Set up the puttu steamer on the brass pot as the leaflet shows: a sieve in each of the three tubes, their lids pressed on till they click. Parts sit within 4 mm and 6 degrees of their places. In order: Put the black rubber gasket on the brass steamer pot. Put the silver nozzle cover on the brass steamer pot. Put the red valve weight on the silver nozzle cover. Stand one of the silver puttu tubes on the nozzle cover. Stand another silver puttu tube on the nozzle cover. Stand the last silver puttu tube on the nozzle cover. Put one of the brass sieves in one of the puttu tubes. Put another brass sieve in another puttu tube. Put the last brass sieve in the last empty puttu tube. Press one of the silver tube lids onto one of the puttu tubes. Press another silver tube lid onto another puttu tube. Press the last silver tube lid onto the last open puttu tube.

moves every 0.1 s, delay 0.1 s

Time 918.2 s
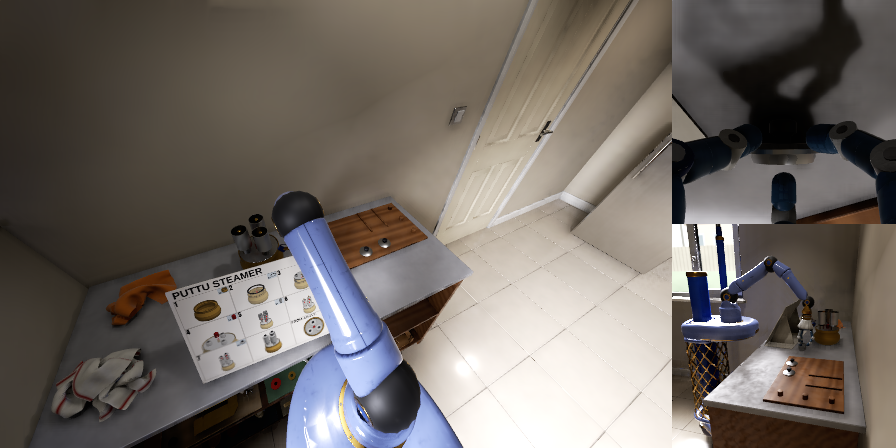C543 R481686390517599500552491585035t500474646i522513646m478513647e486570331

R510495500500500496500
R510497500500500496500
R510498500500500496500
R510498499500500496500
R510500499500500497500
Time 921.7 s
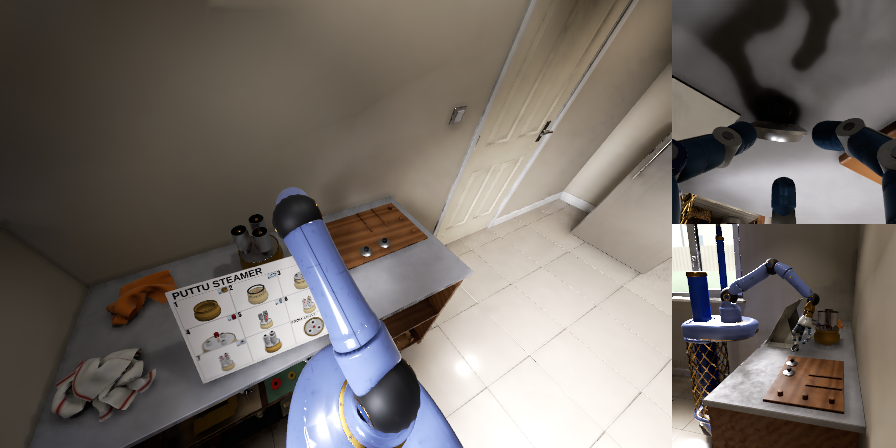C543 R489679389527594480584487552044t500470646i526515646m474515647e485573333

R496502500497507491500
R497502500498505493500
R498501500499503496500
hold
hold
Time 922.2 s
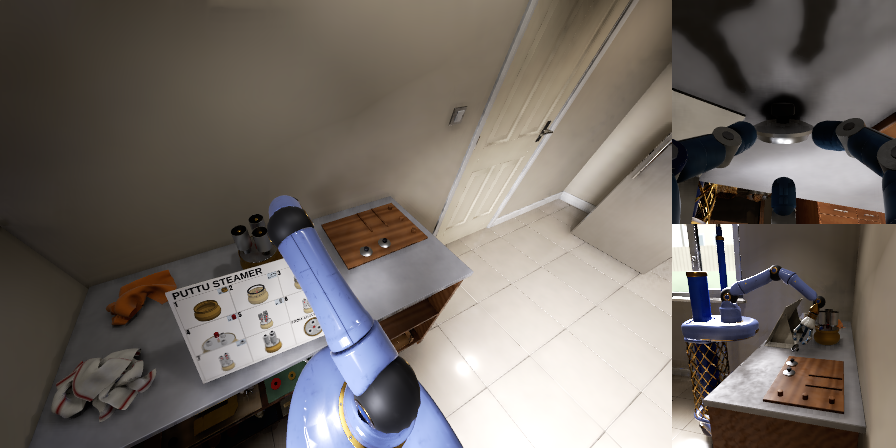C543 R487679389536589473587478544044t500470646i526515646m474515647e480583336

hold
R503506498
R506513496
R507515495
R506513496
R505512496
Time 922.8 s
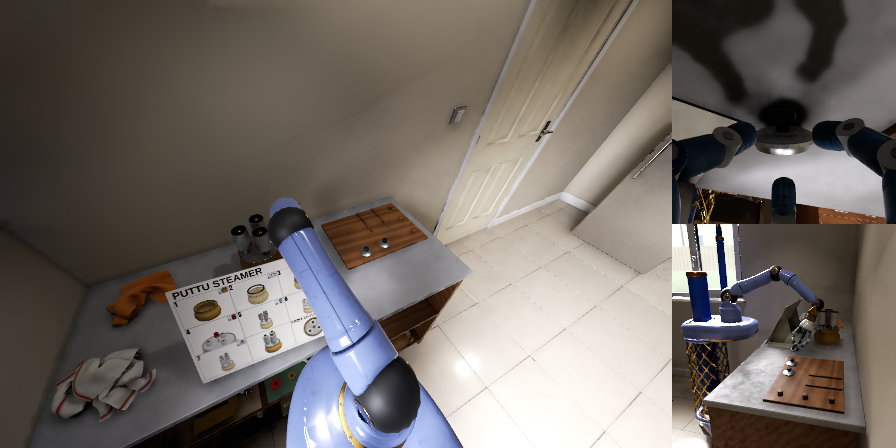C543 R489684387536589473587478544044t500470646i526515646m474515647e480584336

R504511497500499499500t500502500i498499500m503499500
R502506498t500505500i496498500m505497500
R501501500500499500500
Rt500505500i496498500m505497500
R500500500500499500500t500505500i496498500m505497500
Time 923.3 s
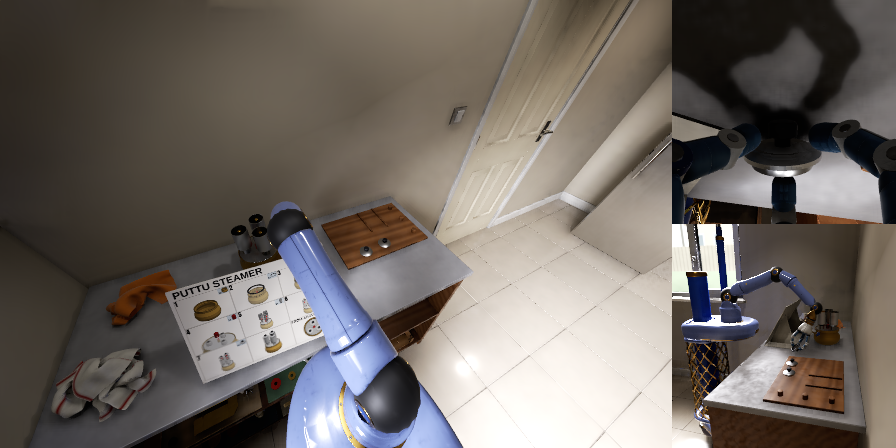C543 R491688386537589474586477545038t500474646i524514646m477513647e480585337

R500500500500498500500i496498500m505497500
Rt500505500i496498500m505497499
R500499500500498500500t500505500i496498500m505497499
Rt500505500i496498500m505497500
R500500499500499500500t500505500i496497500
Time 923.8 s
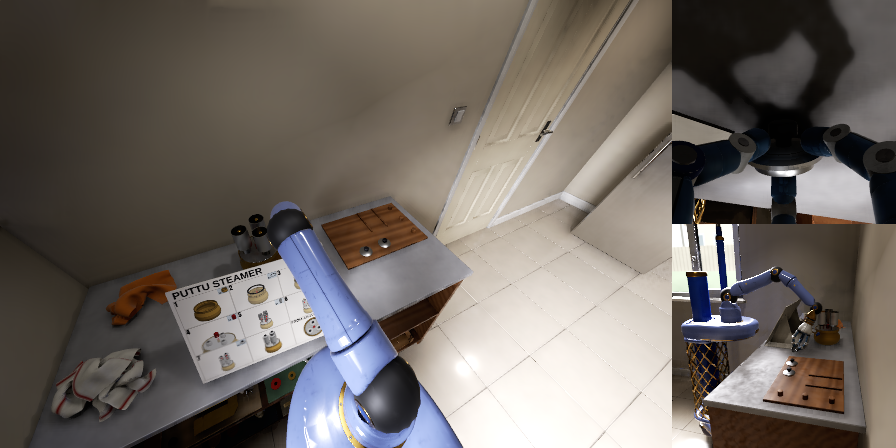C543 R491688386538589474585477547024t500481646i519511646m484509647e479585336

R500499499500499500500t500505500i496497500m504498500
R500495500500499501500t500505500i496497500m505497500
R499490501501500502500t500500499i496498500m501500500
R497487502502502503500t500502499i498499499m503498498
R496487503504503505500t500505498i494497497m507496496
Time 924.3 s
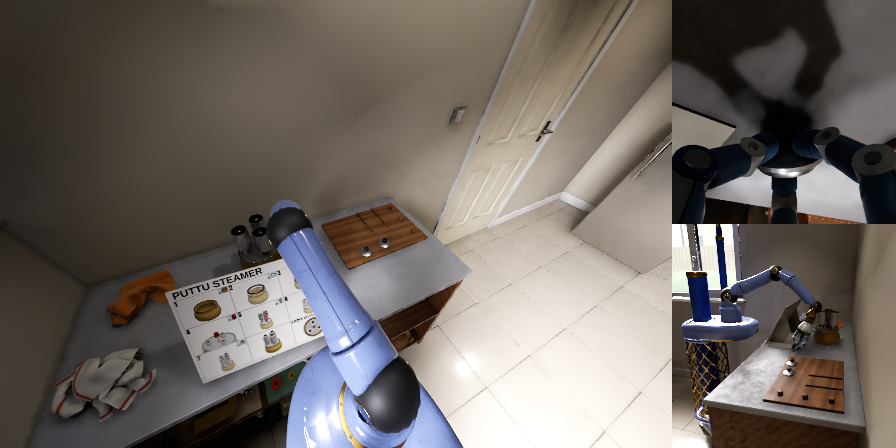C543 R491686386537590476585478549013t500487647i514507647m488507648e480583336

R496488503504503506500t500509497i491496495m511493494
R497489503503503506500t500509496i490495495m512492493
R498494502502502503500i491497495
R499498501t500506497m512492493
Ri491499496m511492493
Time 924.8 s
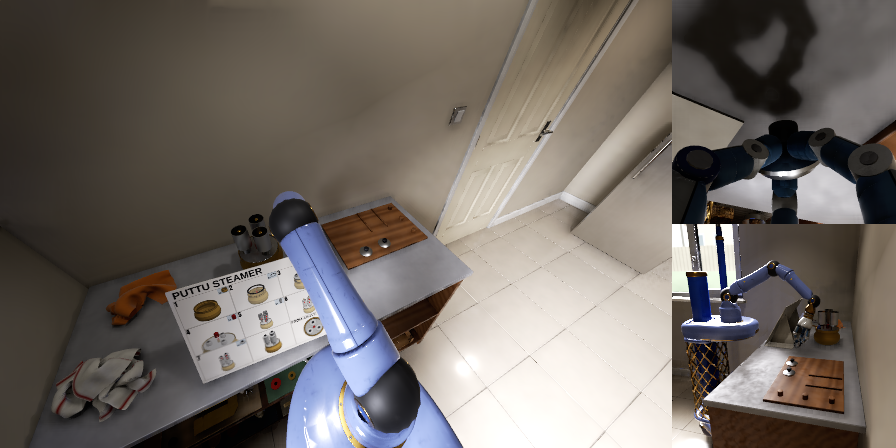C543 R489681388528594480589483543008t500490646i512505645m489507647e483576334

hold
R500499500500500501500i492500497
R499499503502499504500
R499499507504497507500
R499499510506496510500
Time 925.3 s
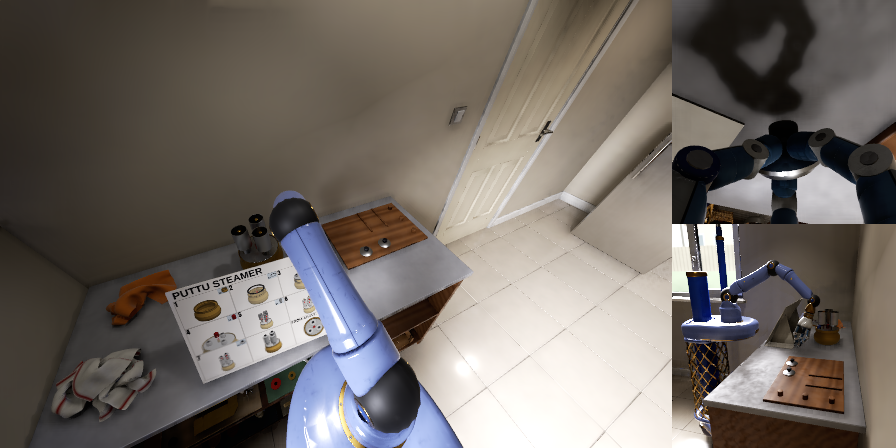C543 R488681389526595481589485543008t500490646i511505645m489507647e484575333

R498498511507496512500i491501496
R498498511507496512500
R498498511506496512500
R498499511506496512500
R498499511507496512500
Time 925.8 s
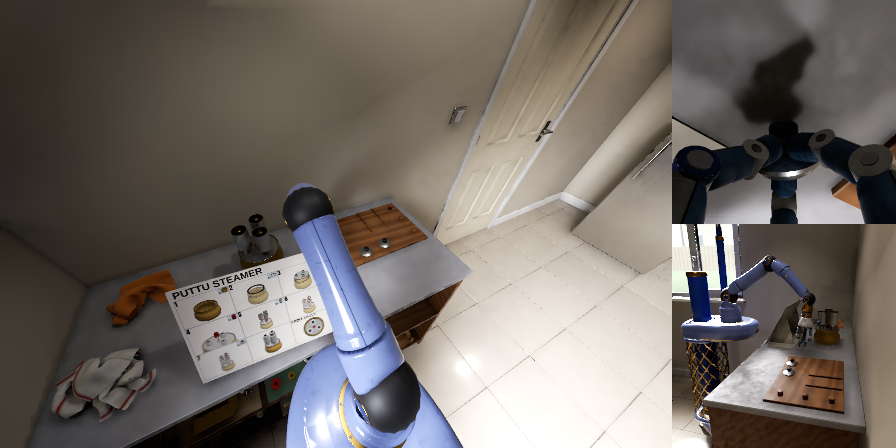C543 R487680395507600493587497549008t500490646i511505645m489507647e492569334

R499499510507496512500
R498498511507496513500i492502497m512491493
R498499512507496513500
R499499511507496512500
R499499511506496512500
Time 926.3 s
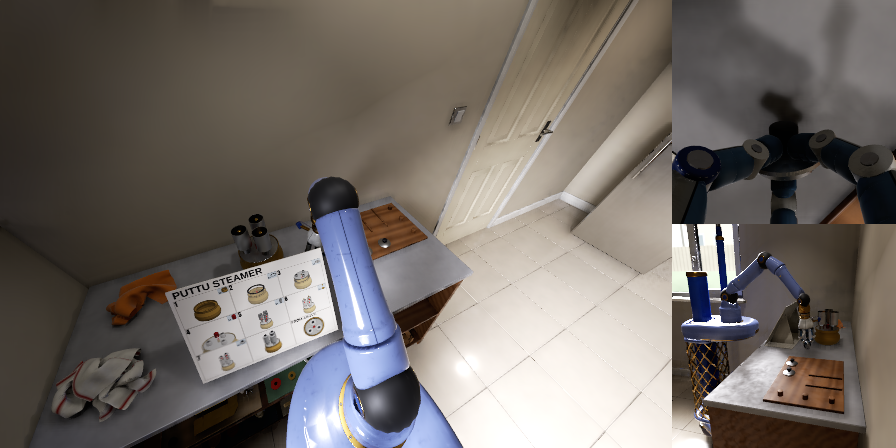C543 R485680401484599506582510556008t500490646i510505645m488506647e504565336

R499499511506496512500
R499503508505497509500
R499507505504498506500
R499510503502499504500t499503498i495503499m511492493
R500511501t499501499i498502500m507495496
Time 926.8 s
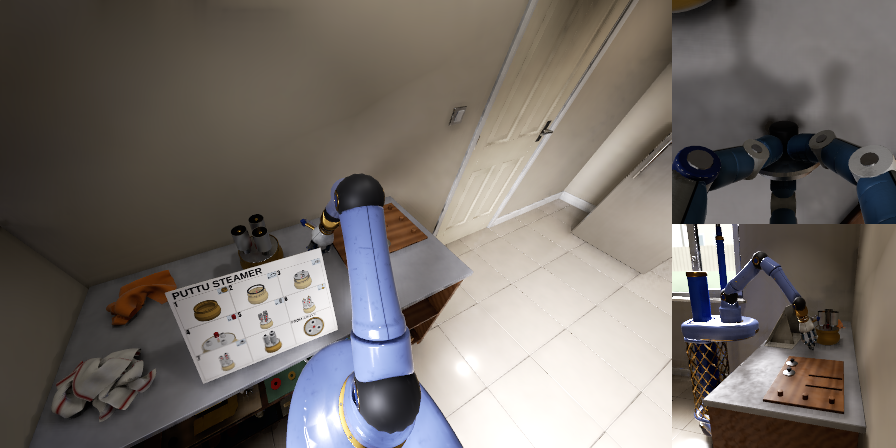C543 R484681406467593514576518562008t500490645i510506645m488506647e516566340

R500508500t500501500i499501500m503498499
Rt500500501i501500500m500501500
Rt500499500i501501500m499501500
Rt500498500i502502500m499500500
Rt500497499m498500499
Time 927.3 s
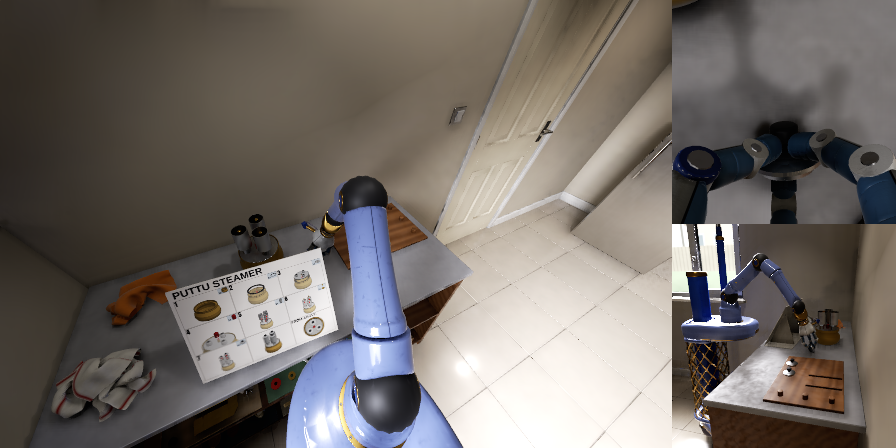C543 R484684407465593514576519563010t500489646i511506645m487508647e517568342

Rt500493500i505503500m495502499
Rt500491500i507504501m494504499
Rt500493501m496503500
Rt500496501i503502501
R500500500500500499500
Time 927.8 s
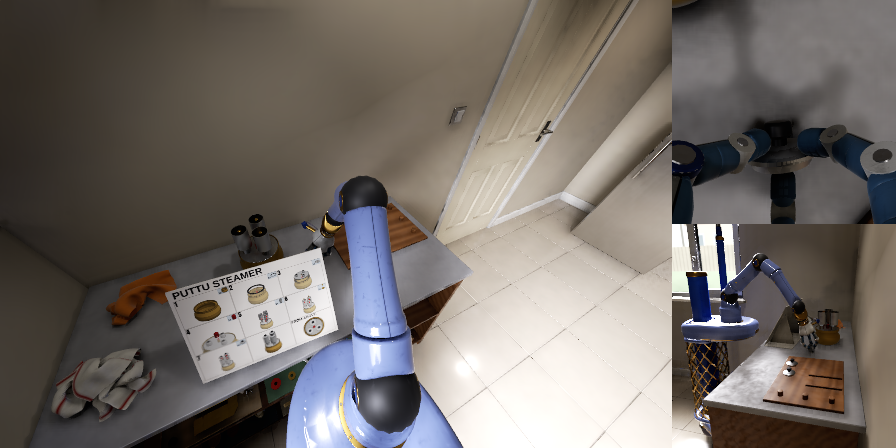C543 R484684407465593514576519562026t500480646i518510646m481510646e517568342

R501501502498500496500
R502501503497500493500
R501501502496500490500
R501501501496500489500
R500500501496500489500
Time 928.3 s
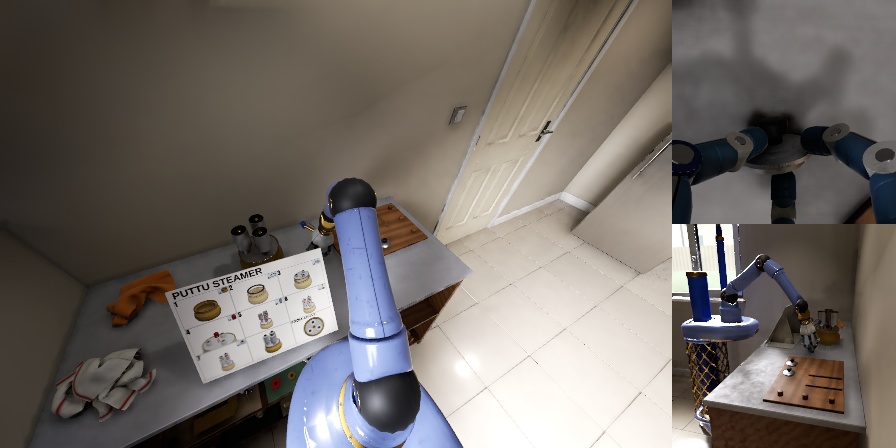C543 R484685407474596510577514562028t500479647i519511646m481511647e510569341

R501499501496500489500t500497500i502501500m498502500
R501499500496500489500t500496500i503502500m497502500
R501499499496500489500t500496500
R501499499496500489500t500498500
R501499499496500489500
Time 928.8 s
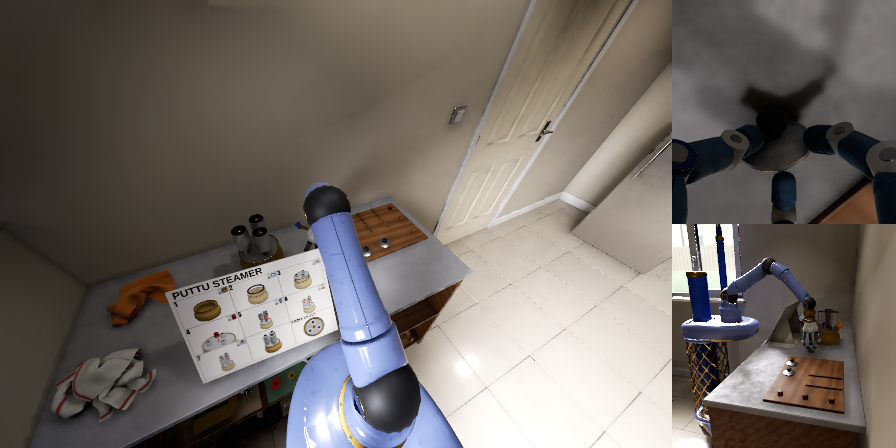C543 R486685407494600502579504561034t500475647i521512646m479512647e498573340

R502500499496500489500
R502500499496500490500
R503500499496500491500
R503500499496500491500
R504501498497500493500
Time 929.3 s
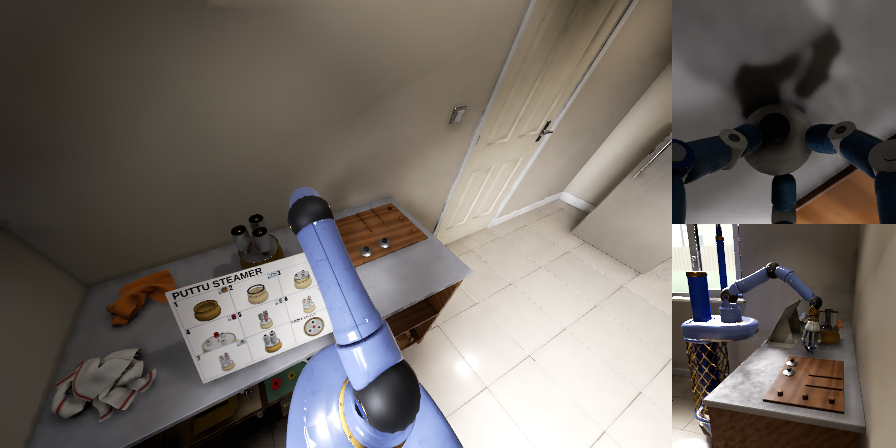C543 R487684407512599495579493561035t500474647i522513646m478513647e490580340

R505501498498500495500
R508501497
R508502496
R506502497500500499500
R502500499
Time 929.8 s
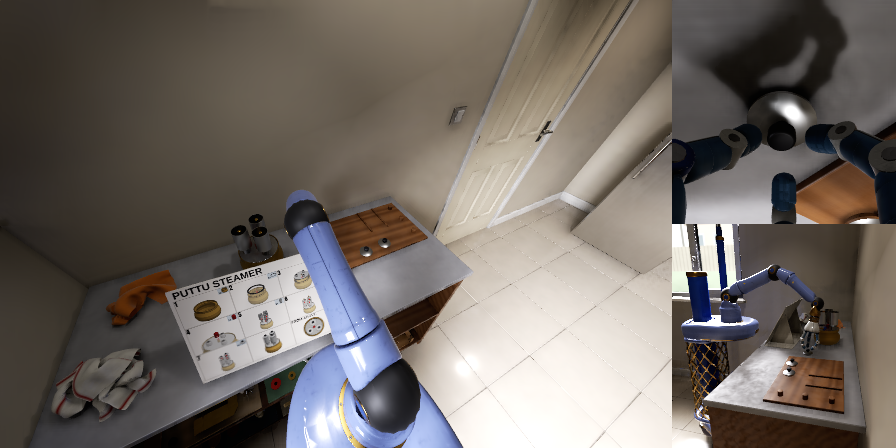C543 R491685405520598492578489562035t500474647i522513646m478513647e488582341

R500493500501499501500
R500486500502498503500
R500486499504496505500
R500491499506493507500
R500493499507492507500
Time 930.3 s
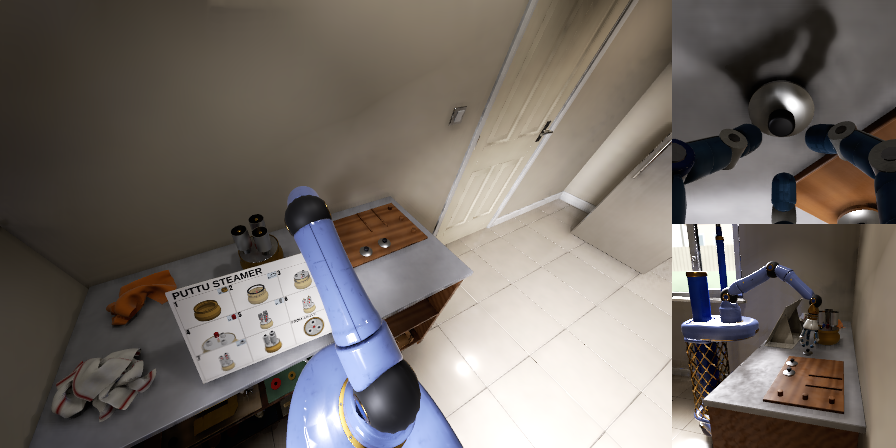C543 R491681405517598496576490564035t500474647i522513646m478513647e490576338

R500493500507492508500
R499493500507492508500
R500493500507493508500
R500494499506494507500
R500495499505494506500
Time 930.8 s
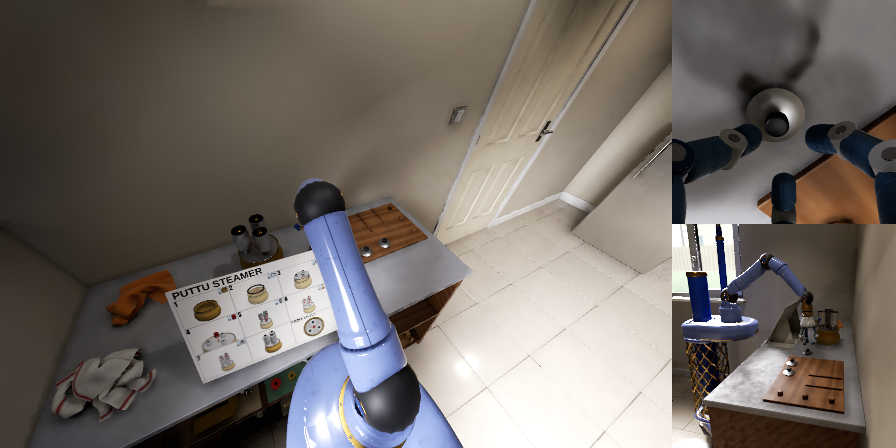C543 R490678405502599510568491573035t500474647i522513646m478513647e497566334

hold
R500499500501499501500
R500500500
hold
R501502500t500502500i498499500m502499500
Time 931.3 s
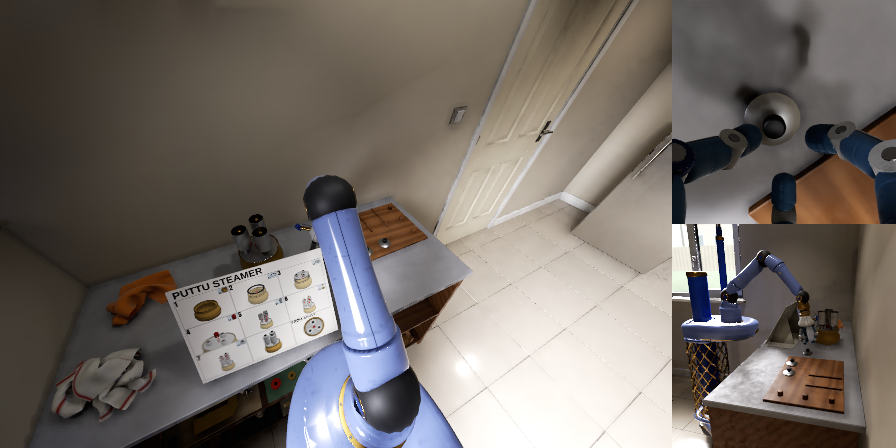C543 R490676405496599515564491576035t500474647i522513646m478513647e501563333

R501510500499498500500t500505498i495497498m506497498
R501519499499497500500t500502500i499499500m502499500
R501521500499497500500t500505499i495497498m506497498
R500519499t500499501i501501501m498501501
R500516499500499500500m498501501
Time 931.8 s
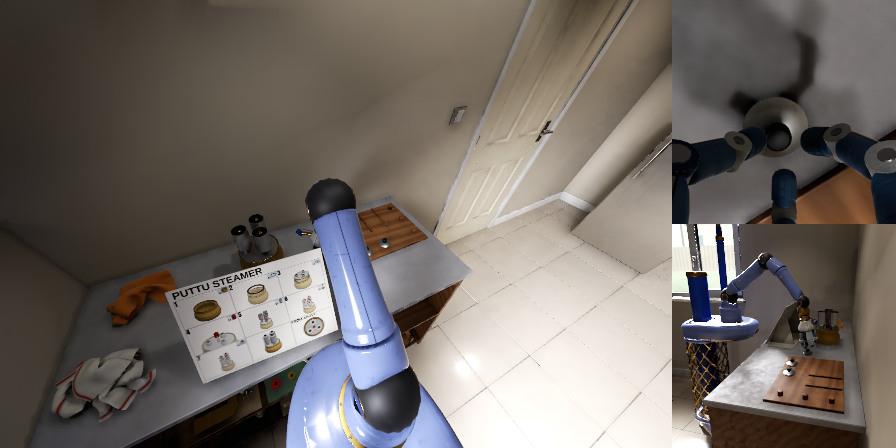C543 R491684405496599513561492579026t500479646i518510645m483510646e501566336

R500513500t500501500i500500501m500500501
R500508500500499500500t500505500i497498500m504498500
Ri496498500
R500499500500499500500t500504500i496498500m504497500
R500499500500498500500t500505500i497498500m504498500
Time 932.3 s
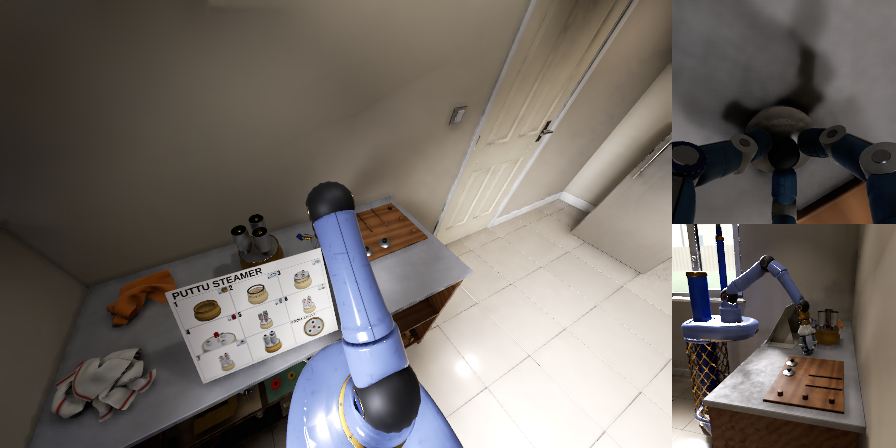C543 R491689405496599513560492580021t500482646i516510646m484509646e501569339

Ri496498500m504498500
R500500500500499500500t500502499i497498499m503498498
R500500500500499500500t500508495i489493493m511493493
R500500500500498500500t500514492i481489488m519489488
Rt500517491i480488487m521488487
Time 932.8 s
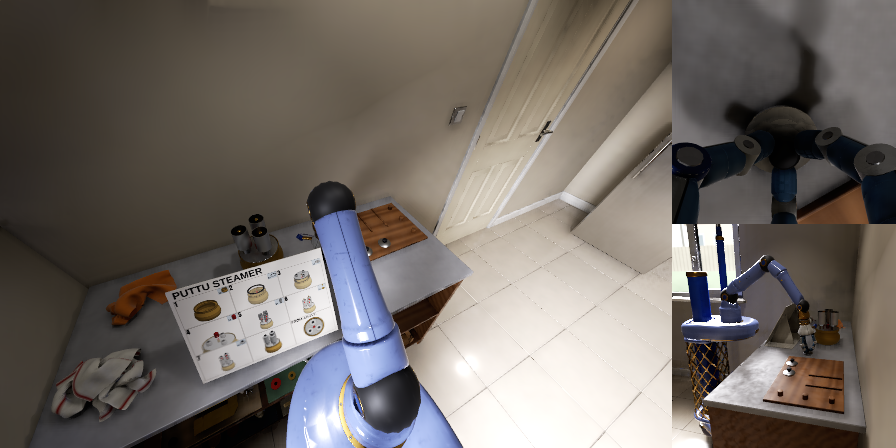C543 R491689405495599513558492581016t500484646i514508646m486508646e502569339

R500498500500499500500t500516492i481489488
R500491500t500513493i484491490m516490490
R500484500
R500478499
R500477500
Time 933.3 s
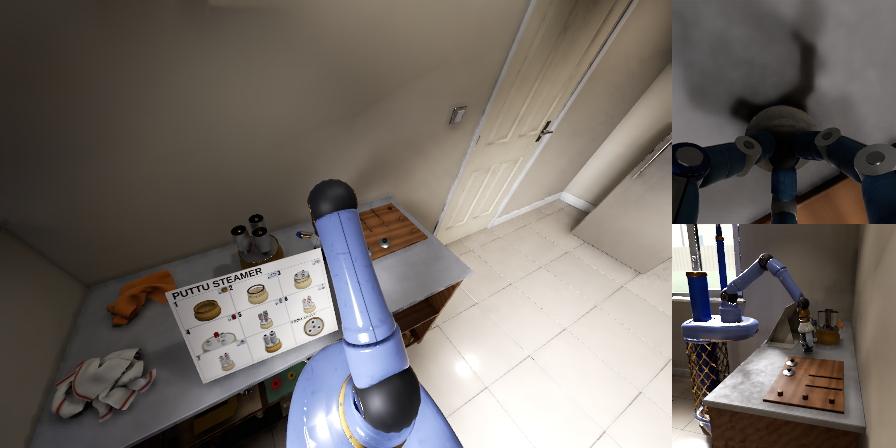C543 R491684405495599513556492582015t500485646i513508645m487508646e502567337

R501485500
hold
hold
R500500500
R499498500
R497492500502499500500
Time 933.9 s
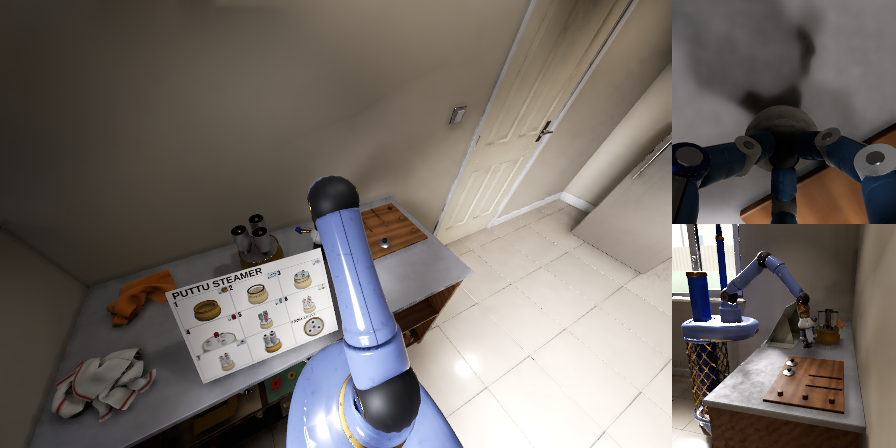C543 R491679405495599513556492582015t500485646i513508645m487508646e503564335

R494485501504499501500
R488478501508499502500
R482474501512498504500
R480474500515498505500
R481475500517498505500
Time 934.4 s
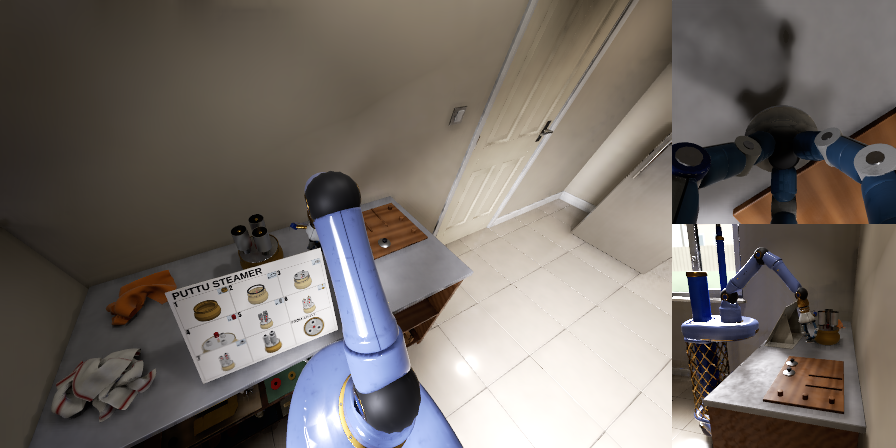C543 R485670406492597524555484582015t500485646i513508645m487507646e503558328

R480474499517497506500
R480474498516497506500
R483477498512498505500
R484481498507497503500t500514492i484490490m517490489
R482478499504497502500
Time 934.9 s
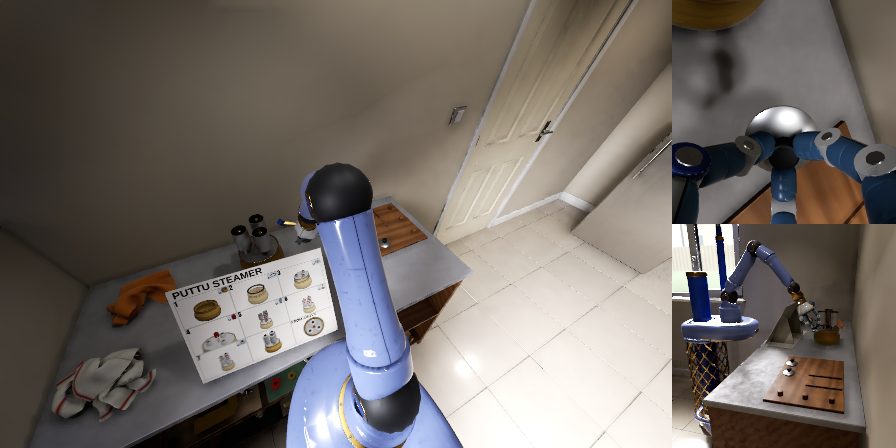C543 R475656406481585550554467577015t500485646i513508645m487507646e505548317

R478473498502496501500
R473466496500495501500
R469462495499495501500
R472467495499496500500
R477475495497496499500
